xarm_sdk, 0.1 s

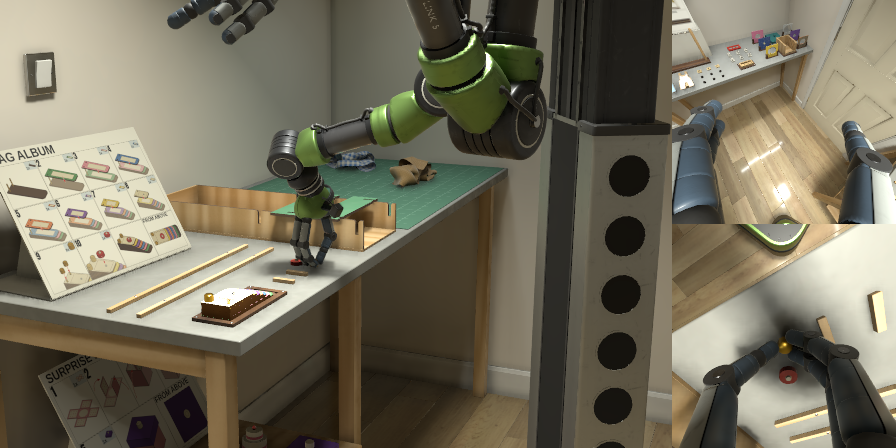R 314 -402 25, 1 0 -100, 78 62 1, 8, tips 0 -14 145, 12 10 146, -12 11 147. L 490 418 523, 76 31 -57, 38 -92 1, 126, tips 0 75 145, 12 -74 147, -12 -74 147. Base. Camera 447 1435 547, -9 -97 -24, -100 10 0
right.set_servo_cartesian([314.3, -402.5, 24.5, 179.6, 0.2, 128.3])
right.set_gripper_position(51)
right.move_thumb(0.0, -14.1, 144.8)
right.move_index(11.5, 10.4, 146.4)
right.move_middle(-11.5, 10.7, 146.9)
left.set_servo_cartesian([489.8, 418.0, 523.0, 178.7, -55.5, 23.5])
left.set_gripper_position(850)
left.move_thumb(0.0, 75.2, 145.4)
left.move_index(11.5, -74.1, 146.5)
left.move_middle(-11.5, -74.1, 146.5)
base.move(0.0, 0.0, 0.0)

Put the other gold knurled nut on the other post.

right.set_servo_cartesian([327.6, -377.8, 41.6, 179.7, 0.1, 139.9])
right.set_gripper_position(0)
right.move_thumb(0.0, -9.9, 143.6)
right.move_index(11.5, 7.1, 145.1)
right.move_middle(-11.5, 6.5, 145.6)
left.set_servo_cartesian([489.6, 418.2, 523.0, 178.6, -55.5, 23.6])
base.move(-0.1, -0.1, 0.0)
